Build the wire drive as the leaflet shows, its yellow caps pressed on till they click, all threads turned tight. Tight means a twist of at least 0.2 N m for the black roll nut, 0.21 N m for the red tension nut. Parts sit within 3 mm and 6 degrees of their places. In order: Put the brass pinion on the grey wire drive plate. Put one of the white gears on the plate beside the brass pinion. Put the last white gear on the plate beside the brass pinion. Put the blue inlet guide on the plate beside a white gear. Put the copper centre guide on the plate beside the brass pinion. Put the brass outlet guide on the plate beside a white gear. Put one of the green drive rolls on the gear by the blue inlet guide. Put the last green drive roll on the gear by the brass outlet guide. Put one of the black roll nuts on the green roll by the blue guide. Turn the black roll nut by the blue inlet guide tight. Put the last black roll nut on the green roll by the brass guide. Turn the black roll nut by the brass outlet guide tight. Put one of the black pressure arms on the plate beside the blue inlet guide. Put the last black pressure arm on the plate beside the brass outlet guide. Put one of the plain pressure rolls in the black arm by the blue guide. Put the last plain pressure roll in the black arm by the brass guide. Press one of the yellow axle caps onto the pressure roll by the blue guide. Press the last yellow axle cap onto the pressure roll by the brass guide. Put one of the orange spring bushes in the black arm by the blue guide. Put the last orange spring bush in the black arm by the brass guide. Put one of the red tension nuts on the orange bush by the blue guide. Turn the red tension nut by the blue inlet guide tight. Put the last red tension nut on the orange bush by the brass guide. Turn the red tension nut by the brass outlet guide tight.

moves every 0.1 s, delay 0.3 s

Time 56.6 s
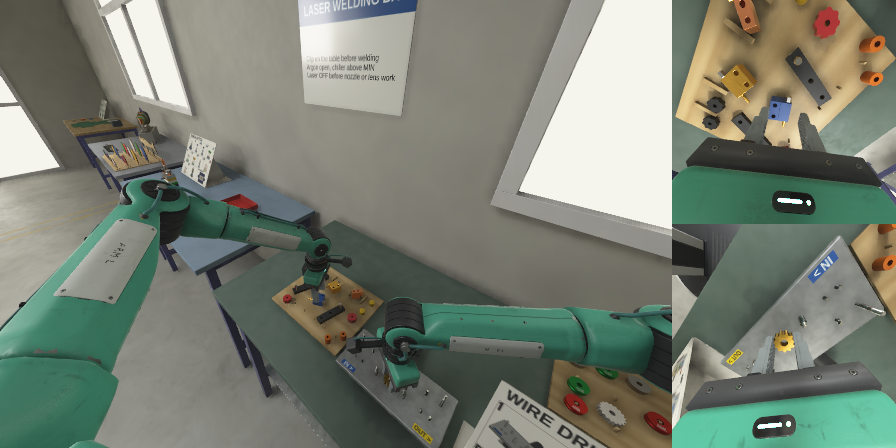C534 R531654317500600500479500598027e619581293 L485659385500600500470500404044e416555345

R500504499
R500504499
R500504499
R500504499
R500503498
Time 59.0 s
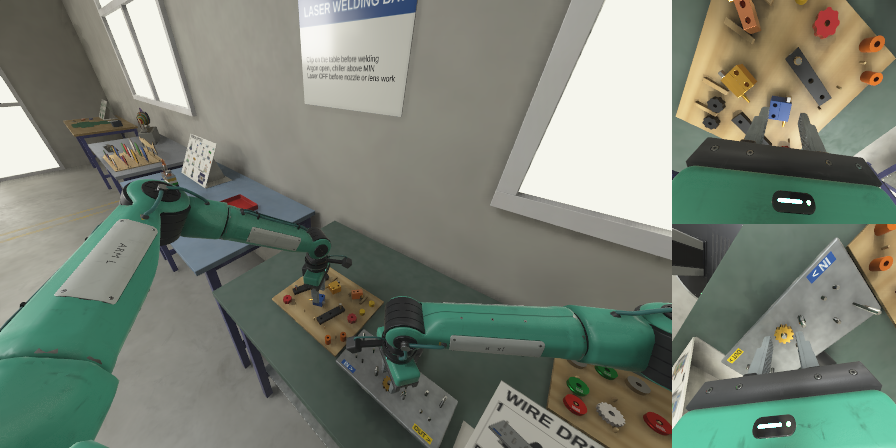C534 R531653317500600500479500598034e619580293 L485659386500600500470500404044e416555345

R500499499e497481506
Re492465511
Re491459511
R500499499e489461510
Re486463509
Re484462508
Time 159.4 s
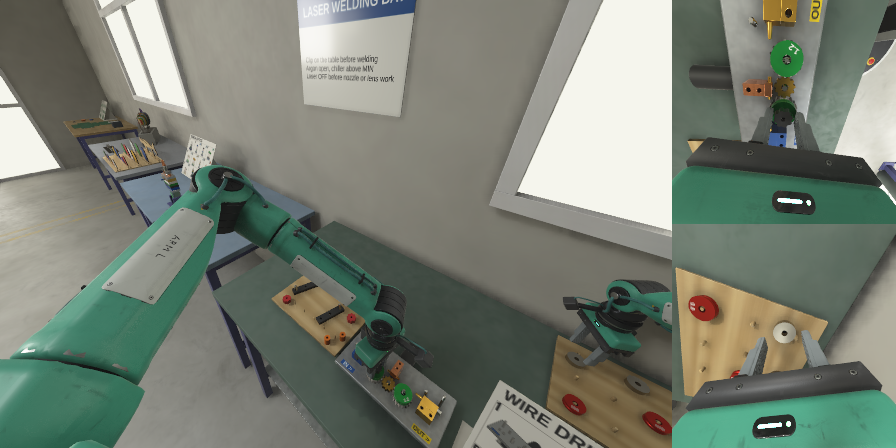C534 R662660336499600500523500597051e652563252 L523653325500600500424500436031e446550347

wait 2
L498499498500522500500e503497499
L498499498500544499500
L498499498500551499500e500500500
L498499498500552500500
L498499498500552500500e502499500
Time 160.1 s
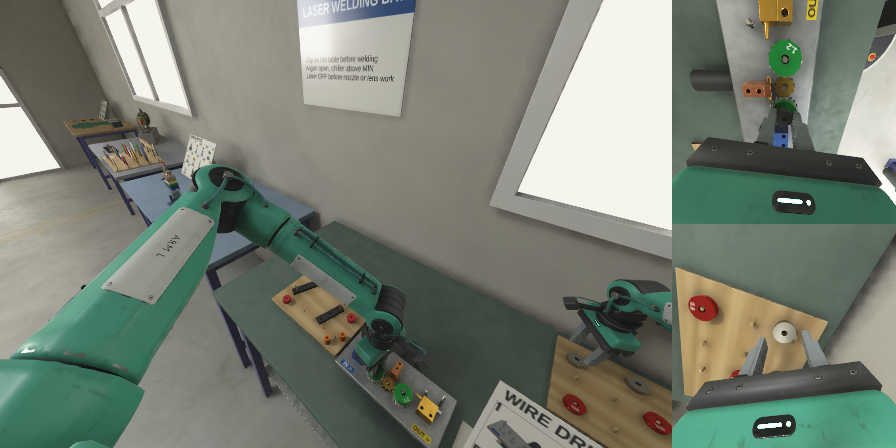C534 R662659336499600500523500597051e652563251 L523653325500600500416500446022e447549347

L498499498500552500500
L498499498500552500500e501500500
L498499498500552500500
L498499498499552500500e501499500
L497499498499551500500
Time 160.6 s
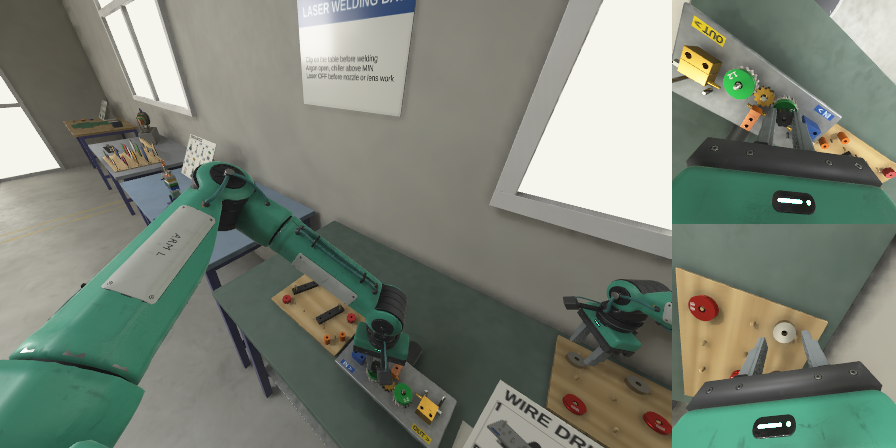C534 R662659336499600500523500597051e652563252 L523653325500600500408499540022e447548347

L497499498499551500500e500500500
L497499498499552500500
L497499498500552500500e501500500
L497499499500552500500
L497499499499552500500e501500500
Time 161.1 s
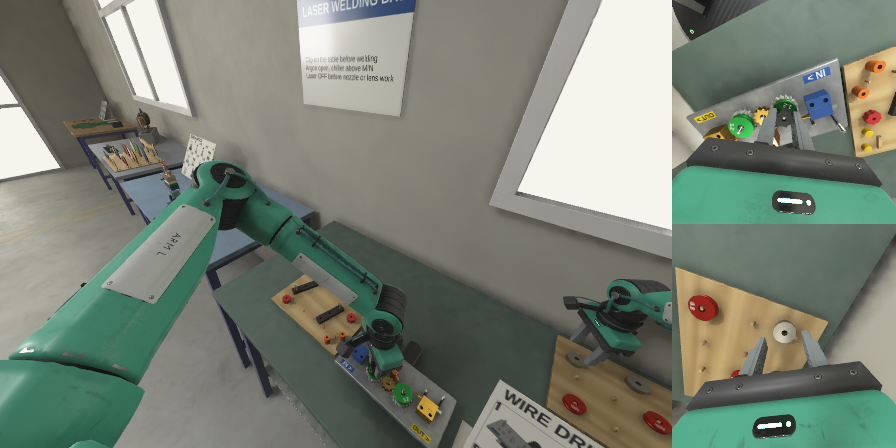C534 R662659336499600500523500597051e652563252 L523653325499600500482499598022e448547346

L497498499499552500500
L497498499500552500500e500501500
L497498499500551500500e503499499
L498498499500551500500
L498498499500552500500e501500500
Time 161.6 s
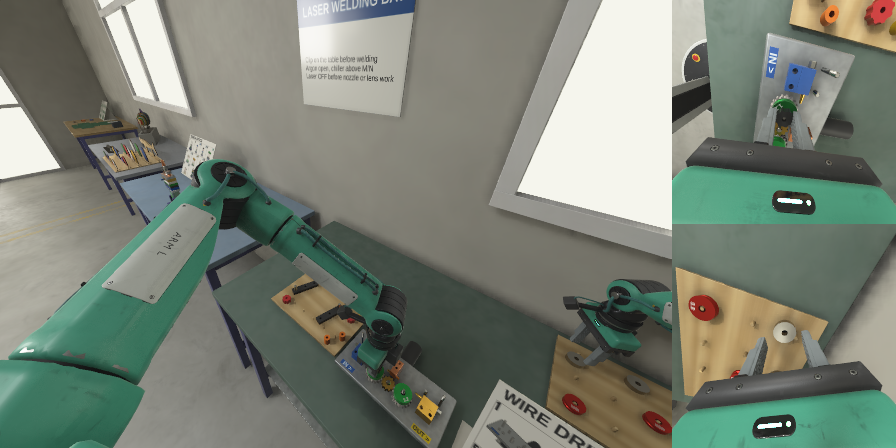C533 R662659336499600500523500597051e652563252 L523653325500600501572500569022e448547347

L498498499500552500500
L498498499500552500500e500498500
L498498499500551500500
L498498499500551500500e500500500
L498498499500551500500
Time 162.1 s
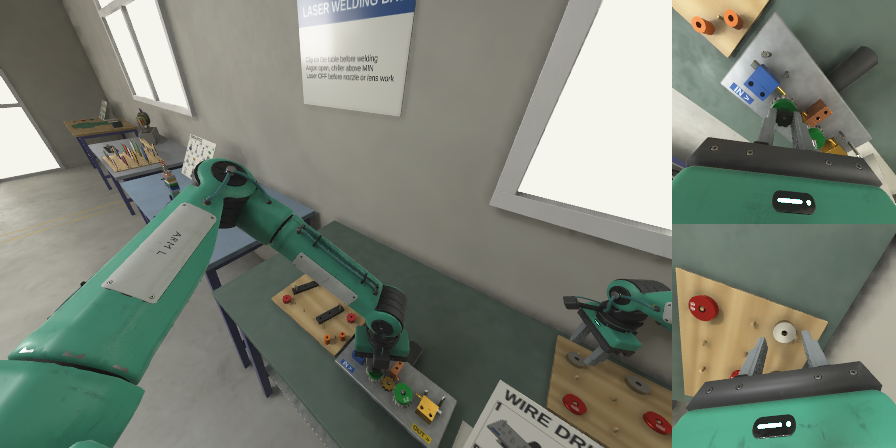C534 R662659336499600500523500597051e652563252 L523653325500600501598500479022e448547346

L498498499500552500500e501499500
L498498499500552500500
L498498499500547500500e500500500
L498498499500529500500
L498498499500510500510
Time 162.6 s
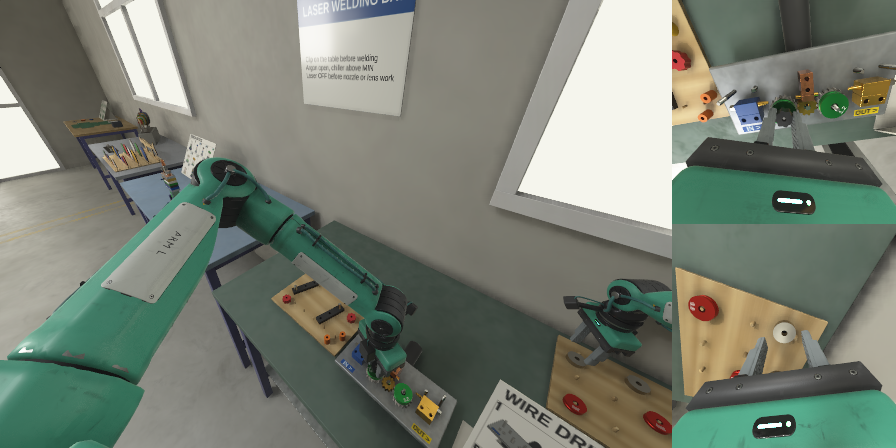C534 R662659336499600500523500597051e652563251 L523653325500600501536501407022e449546346

L498498499500502500509
hold
L499499499
L499500499500496500500
L499500499500478500500
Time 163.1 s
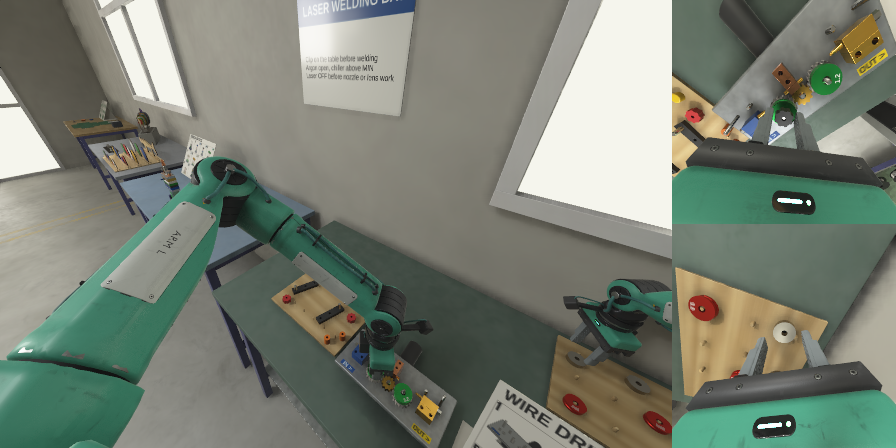C534 R662659336499600500523500597051e652563252 L523652325500600501491501400031e448546346

L499499499500459500500e501501500
L499499499500450500500
L499499499500449500500e502502500
L499499500500449500500
L499499500500449500500e501501500
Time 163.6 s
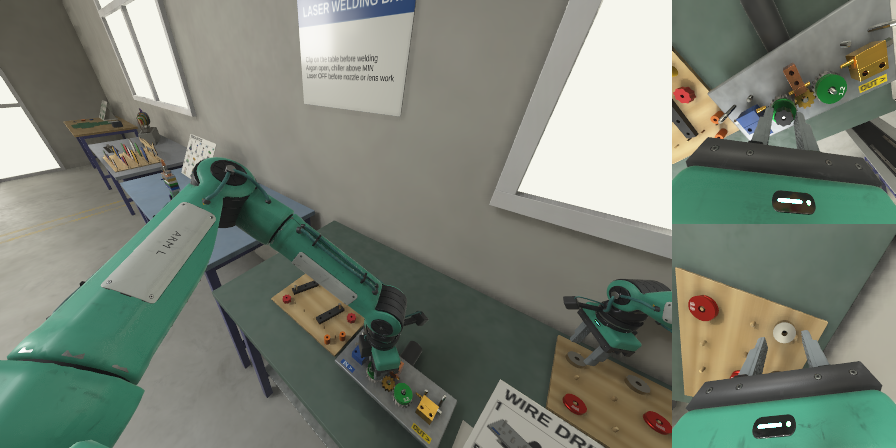C534 R662659336499600500523500597051e652563252 L523652325500600501523501403031e449546346

L498500499500449500500
L499499499501449500500
L499499499501448500500e502501500
L499499499500448500500
L499499499500449500500e501502500
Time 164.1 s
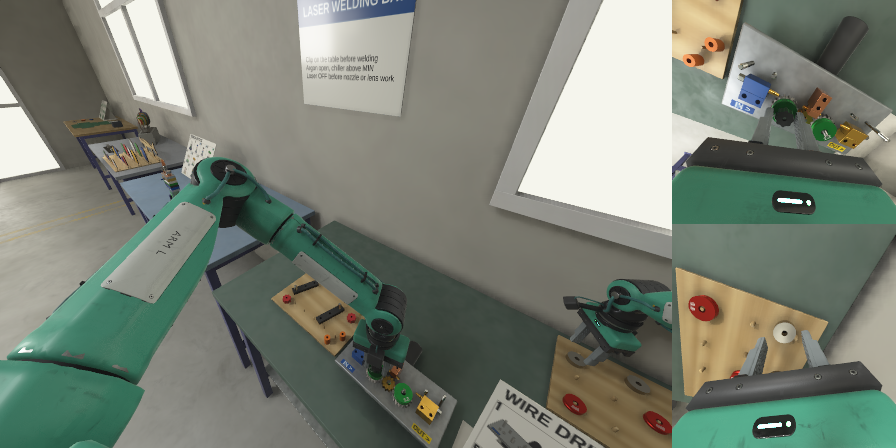C534 R662659336499600500523500597051e652563252 L523652325500600500594500465031e448546346

L498499499500449500500
L499499499500449500500e501502500
L499499499500449500500
L499499499500449500500e501501500
L499499499500449500500
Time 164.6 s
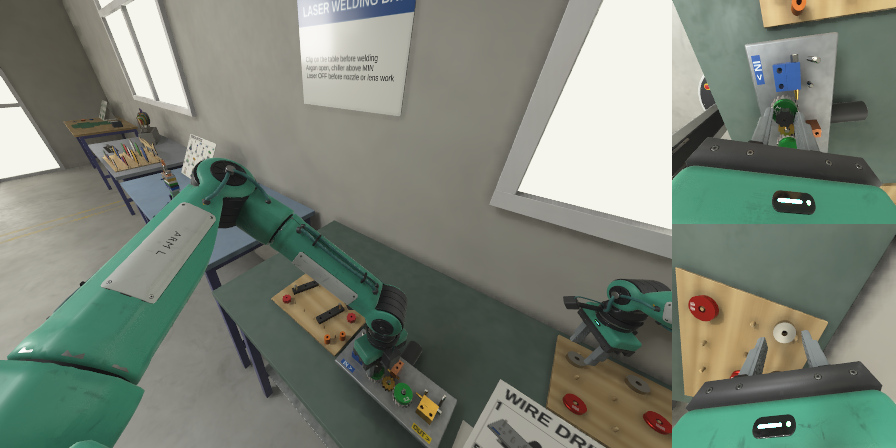C534 R662659336499600500523500597051e652563252 L523652325499600501581500559031e448547346

L499499500500449500500
L499500500500449500500e499503501
L498500499500449500500
L498499499500449500500e501503500
L499499499500449500500
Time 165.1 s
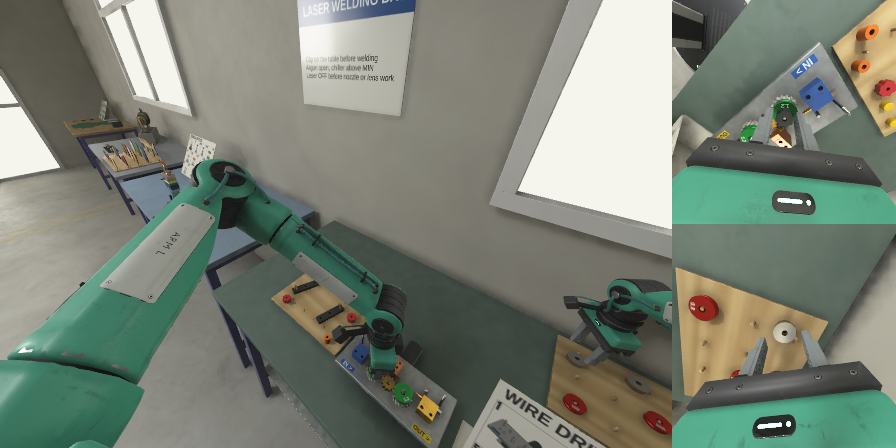C533 R662659336499600500523500597051e652563252 L523652325500600500496500600031e448547347

L499499499500449500500e501503500
L498500499500449500500
L499499499500449500500e501501500
L499499499500449500500
L499499499500449500500
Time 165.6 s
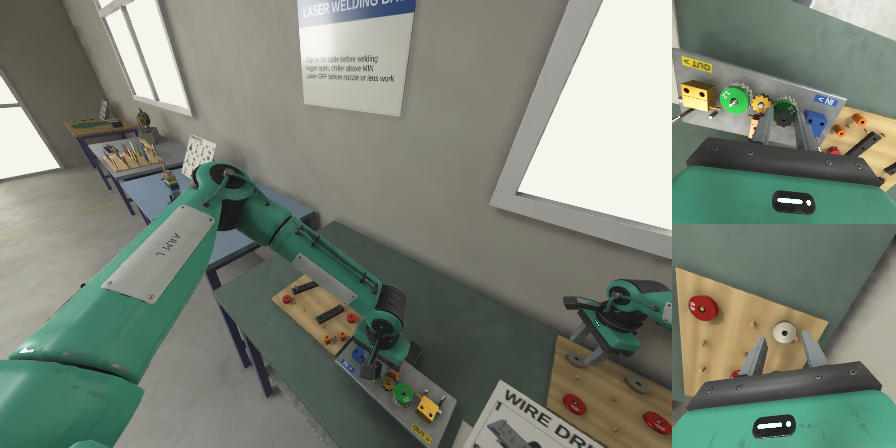C534 R662659336499600500523500597051e652563252 L523652325500600500415500552031e447548347

L498500499500448500500e500502500
L498500499500452500500
L499499499500471500500
L499499499500490499500
hold
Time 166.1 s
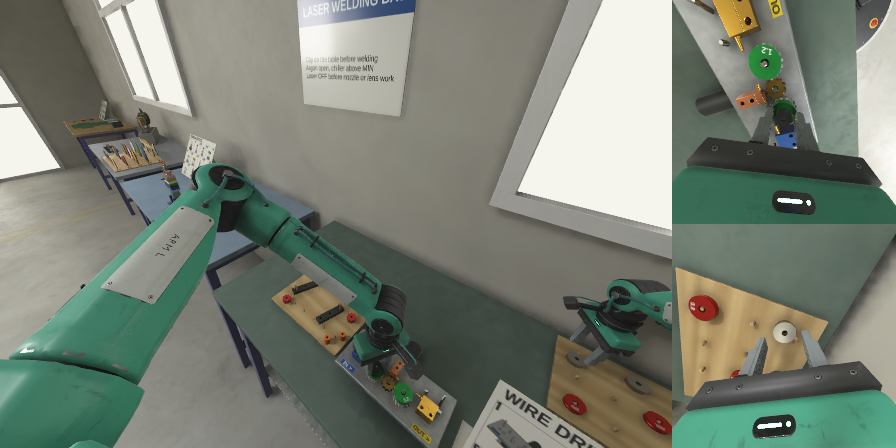C534 R662659336499600500523500597051e652563252 L523652325500600500409500458031e447548347

L499499500500500500482
L499499500
hold
hold
hold
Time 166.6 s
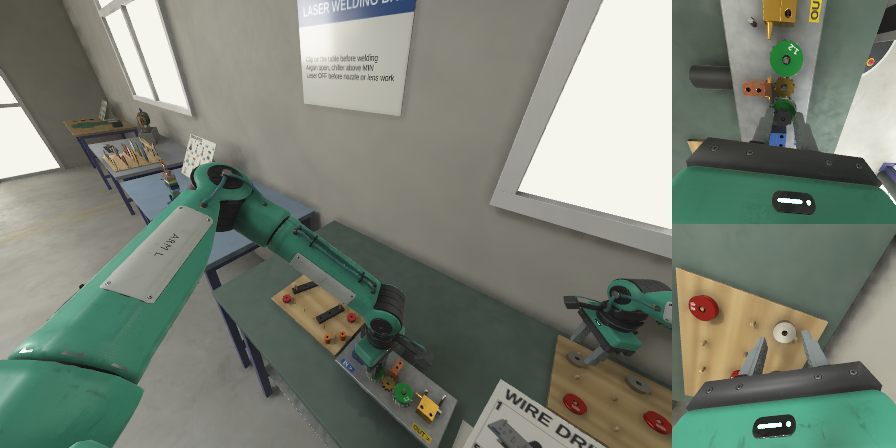C534 R662659336499600500523500597051e652563252 L523652325500600500424500435023e447549347

hold
L498499499500522500500
L498499499501543500500e502499500
L498499499501550500500
L498499498500550499500e501498500
L498499498500550499500
L498499498501551499500e503499499
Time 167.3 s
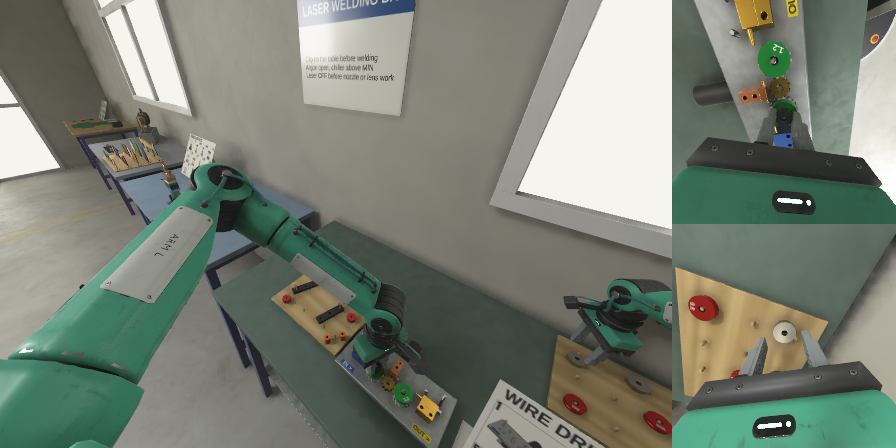C534 R662659336499600500523500597051e652563251 L523652325500600500407500463022e446549347

L498499498501551499500
L498499498500551499500
L498499498500550499500e501500500
L498499498500550499500
L498499498500551500500e501500500
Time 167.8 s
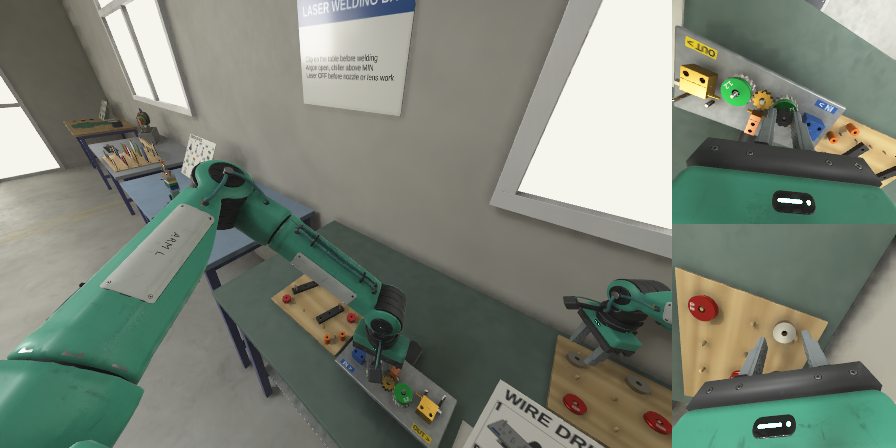C534 R662659336499600500523500597051e652563251 L523652325500600500416500555022e447547346

L498499498500551500500
L498499498500550499500e501500500
L498499498500550499500
L498499498500551500500e502500500
L498499498500551500500
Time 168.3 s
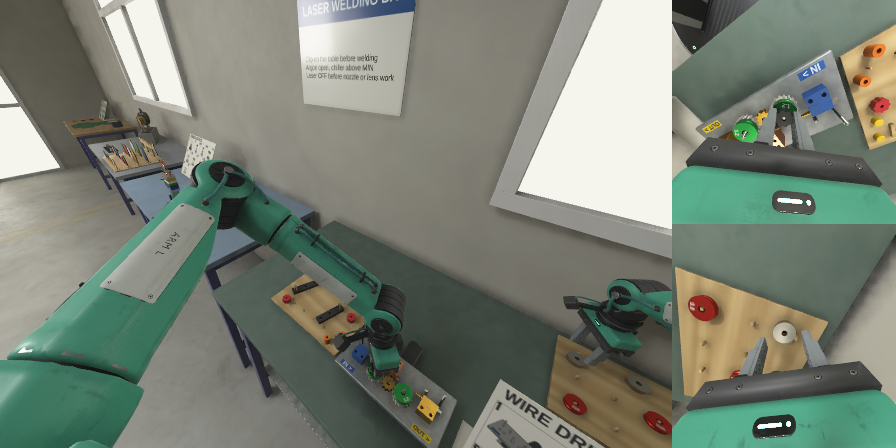C534 R662659336499600500523500597051e652563251 L523652325500600500497500600022e447547346

L498499498500551499500e500500500
L498499499500551499500
L498499499500550499500e500499500
L498499499500548499500
L498499499501539499500
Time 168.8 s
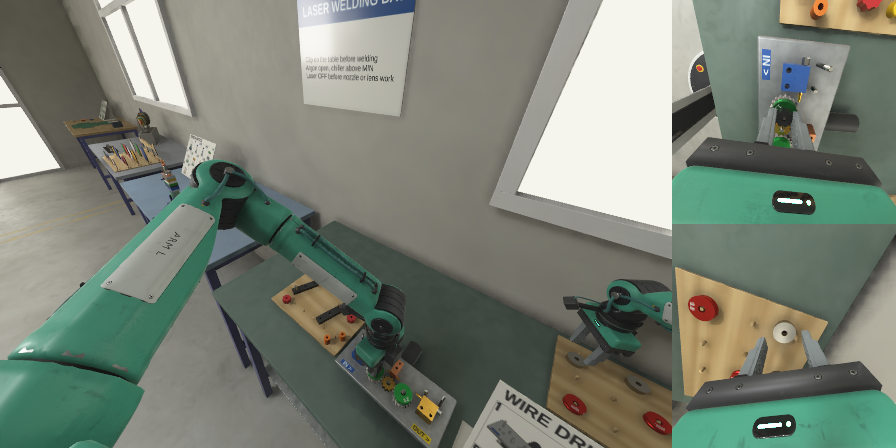C534 R662659336499600500523500597051e652563252 L523653325500600499580500560022e448547346

L498499499501528499500
L498499499500523499500e500498500
L498499499500523500500
L498499499500523500500
L498498499500521499500
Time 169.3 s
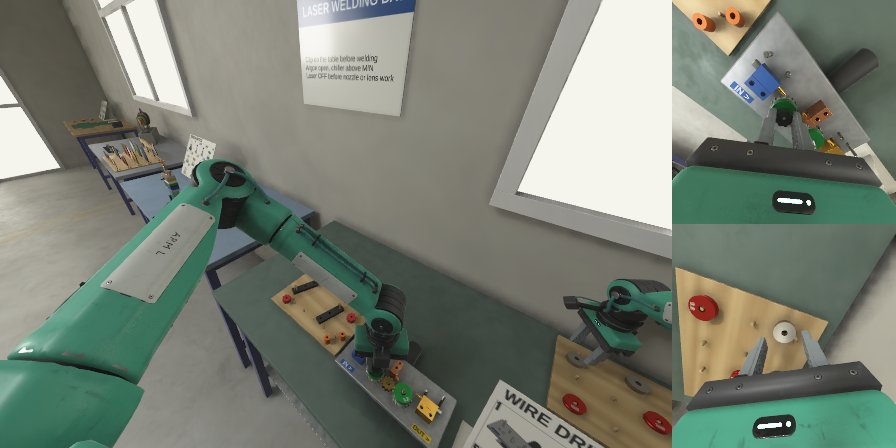C534 R662659336499600500523500597051e652563252 L523653325500600500599500487022e448547346

L498498499501513500500
L498498499501505500500
L498499499500502500500
hold
hold
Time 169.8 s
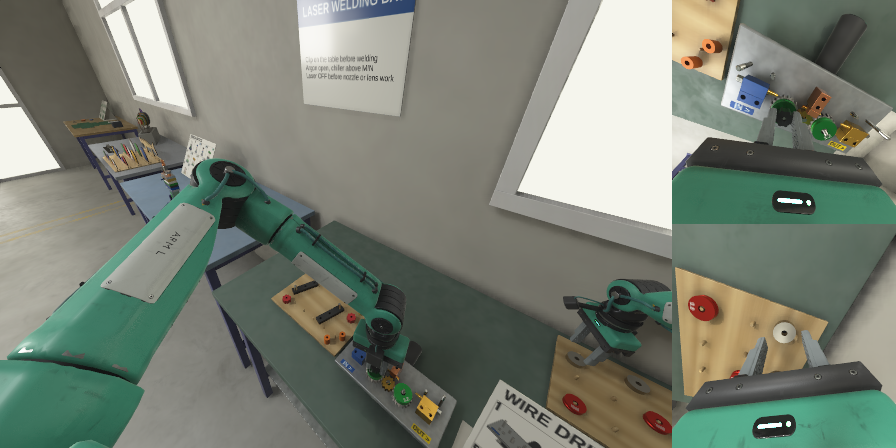C534 R662659336499600500523500597051e652563252 L523653325500600500589500453023e448547346

L498499499500501500510
L498499499500501500508
hold
hold
hold
L499496499
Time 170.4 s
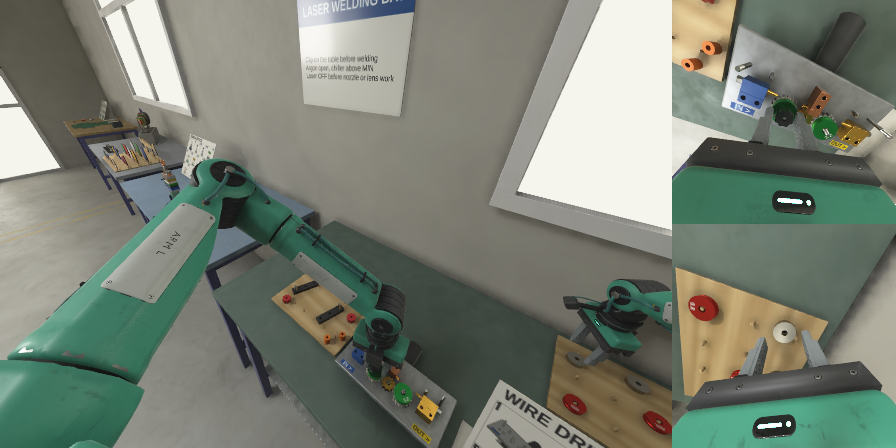C534 R662659336499600500523500597051e652563252 L523653325500600500588500452031e448547346

L499486499
L498476502501499499500
L492476516501494500500e485485498
L485483533500489500500e476490499
L482493543499486500500e475499500
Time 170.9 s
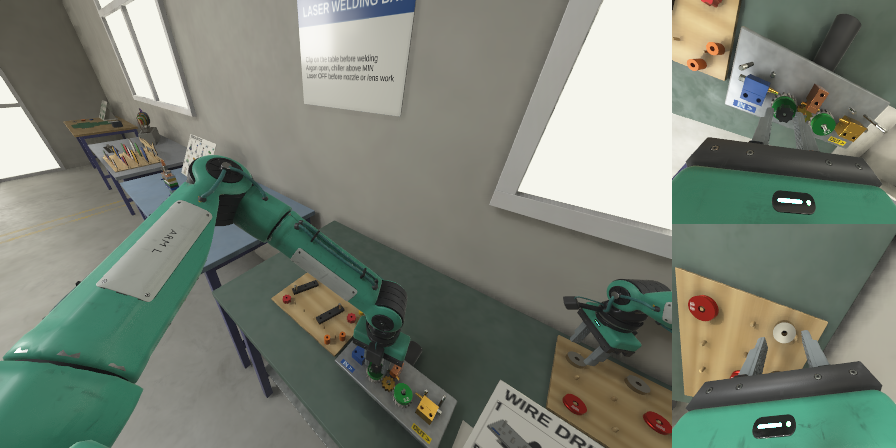C534 R662659336499600500523500597051e652563252 L523649325500600500588500452030e447545346

L480502548500484500500e477506501
L480506548500484500500e480509501
L480506548500485500503e483510501
L480505548501485500500e486512501
L480506548501485500500e489512501
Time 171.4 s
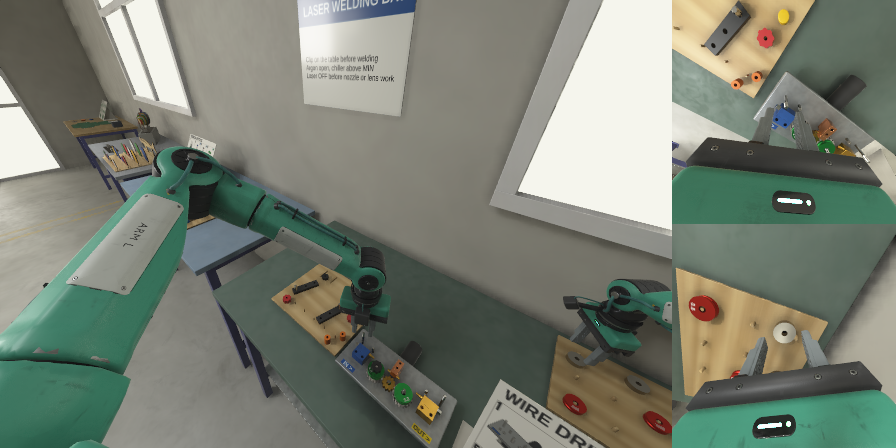C534 R662659336499600500523500597051e652563252 L515644346500600500597500474030e435542346

L480506548500485500500e492512501
L480505548500485500500e495512501
L480506548501485500500e497513501
L480506548501485500500e501516502
L480505547501484500500e504515502
